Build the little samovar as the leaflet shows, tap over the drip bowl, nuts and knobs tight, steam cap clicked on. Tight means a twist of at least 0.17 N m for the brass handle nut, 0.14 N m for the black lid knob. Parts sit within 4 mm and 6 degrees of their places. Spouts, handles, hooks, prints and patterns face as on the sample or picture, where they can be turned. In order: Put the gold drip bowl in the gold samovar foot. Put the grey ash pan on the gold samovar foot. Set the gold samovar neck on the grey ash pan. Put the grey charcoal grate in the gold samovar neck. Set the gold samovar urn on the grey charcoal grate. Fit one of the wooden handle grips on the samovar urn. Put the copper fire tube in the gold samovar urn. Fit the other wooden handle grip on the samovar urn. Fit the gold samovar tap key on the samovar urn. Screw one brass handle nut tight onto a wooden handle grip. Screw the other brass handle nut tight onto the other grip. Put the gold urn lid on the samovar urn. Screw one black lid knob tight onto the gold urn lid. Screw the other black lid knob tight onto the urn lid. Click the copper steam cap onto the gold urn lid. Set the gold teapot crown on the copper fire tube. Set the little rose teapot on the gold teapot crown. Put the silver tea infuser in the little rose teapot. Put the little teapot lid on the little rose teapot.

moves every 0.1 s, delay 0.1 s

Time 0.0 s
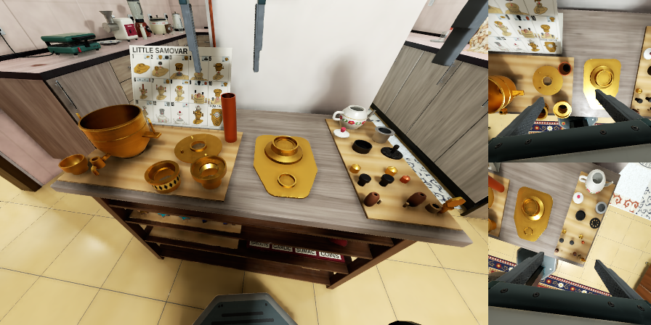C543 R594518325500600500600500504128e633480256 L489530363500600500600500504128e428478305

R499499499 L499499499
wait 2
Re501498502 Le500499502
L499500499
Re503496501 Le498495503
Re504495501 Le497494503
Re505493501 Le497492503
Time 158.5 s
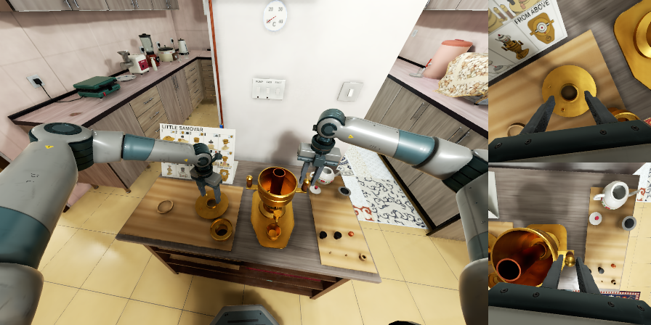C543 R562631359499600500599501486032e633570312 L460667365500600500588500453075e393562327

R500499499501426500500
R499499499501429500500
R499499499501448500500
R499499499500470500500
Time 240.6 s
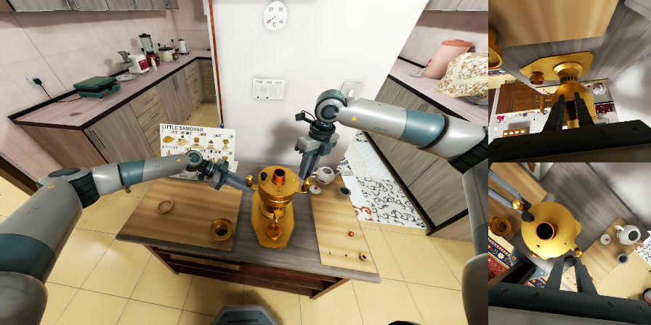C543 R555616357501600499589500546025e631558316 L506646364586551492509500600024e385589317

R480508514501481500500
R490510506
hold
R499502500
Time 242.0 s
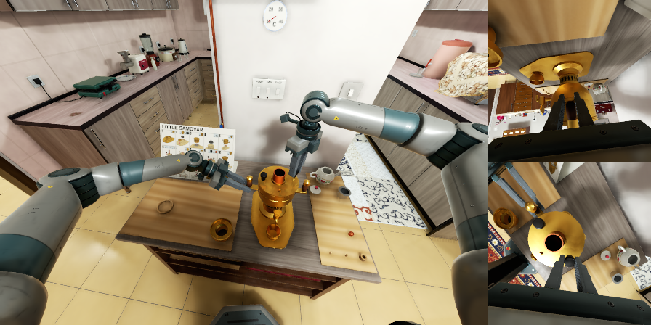C543 R549619361500600500577500563025e624559322 L506646364586551492509500600024e385589317

R502506496
R502506497
R501506498
R500506499
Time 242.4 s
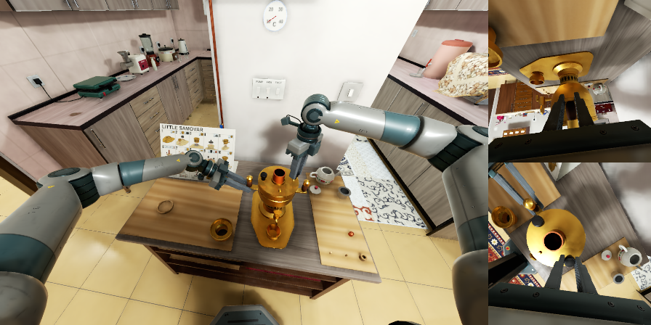C543 R549622360500600500577500563025e624560321 L506646364586551492509500600024e385589317

R500506499
R499506499
R499506499
R500507499
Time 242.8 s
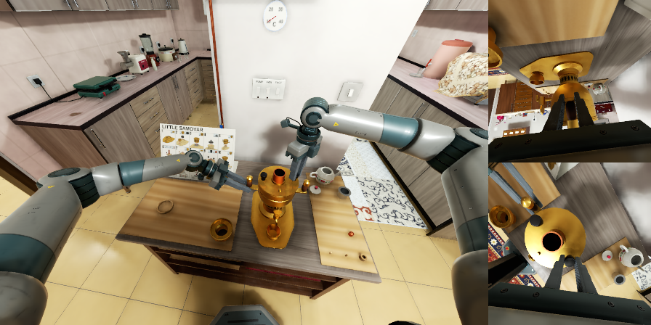C543 R549624360500600500577500563025e625562321 L506646364586551492509500600024e385589317

R500505499
R500499499
hold
hold
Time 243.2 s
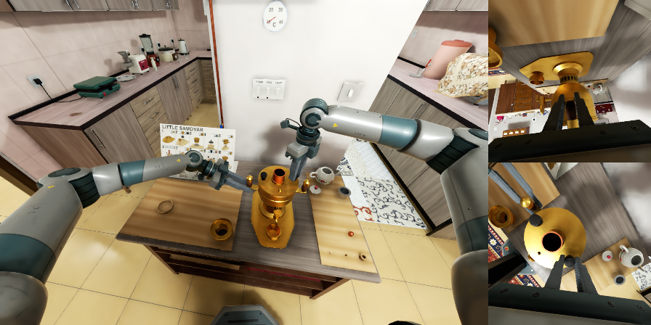C543 R549624361500600500577500564025e625562321 L506646365586551492509500600024e385589317

hold
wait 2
R500499498500522501500
R500500498500544501500
R500500498499561500500
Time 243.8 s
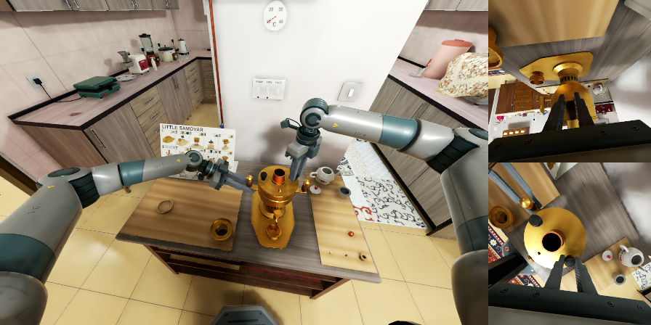C543 R549624361500600500580500560025e625562321 L506646364586551492509500600024e385589317

R499500499499568500500
R499500499499570500500
R499500499500571500500e499500501
R499500499500571500500
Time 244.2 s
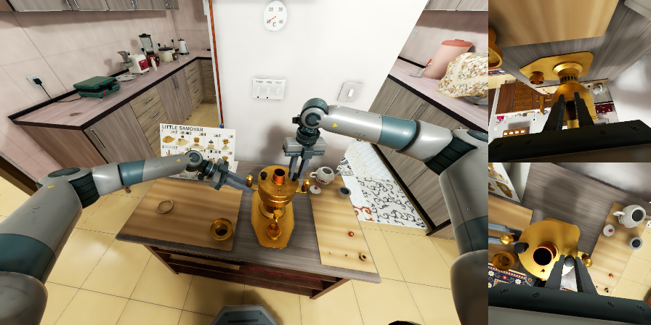C543 R549624361500600500600500495025e624563321 L506646364586551492509500600024e385589317

R499500499500571500500
R499500499500572500500
R500500499500572500500
R500500499500572500500
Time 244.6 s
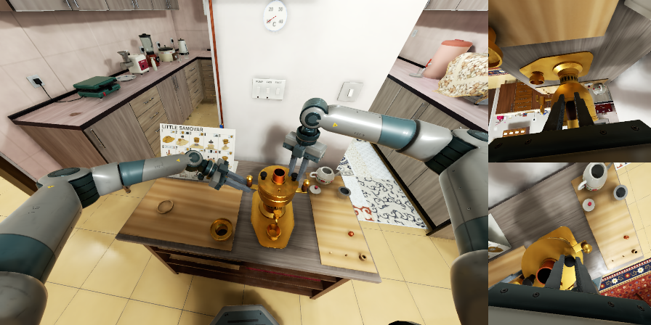C543 R549624361500600500567500426025e624563321 L506646364586551492509500600024e385589317

R500500499500571500500
R500500499500571500500
R499500499500571500500e497501502
R499500499500571500500
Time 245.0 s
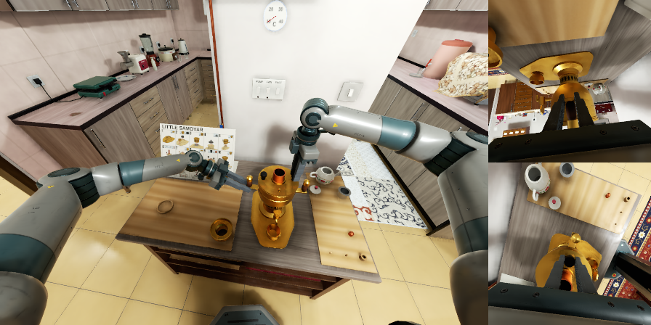C543 R549624361500600500495500400025e624564321 L506646364586551492509500600024e385589317

R499500499500572500500
R500500499500572500500
R500500499500572500500
R500500499500571500500
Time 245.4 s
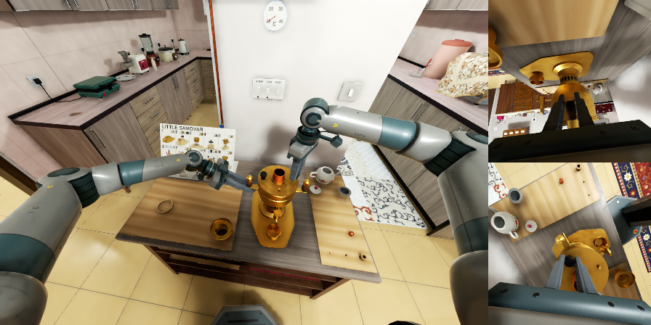C543 R549624361500600500426500433025e624564321 L506646364586551492509500600024e385589317

R500500499499571500500
R500500499499571500500e497500502
R500500499499572500500
R500500499500572500500
